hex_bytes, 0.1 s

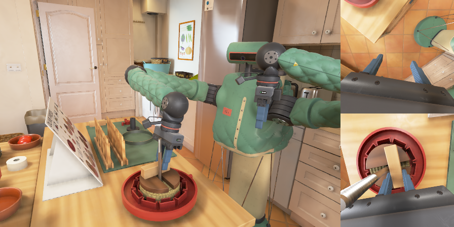R -22 367 639, -20 97 -14, -58 0 81, 27. L 311 215 668, 0 100 0, 53 0 85, 76. Base. Camera 476, 1 28 96, 100 -2 0

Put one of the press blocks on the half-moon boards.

81C802791800800800A2D8027FA8038008008004FC800800800
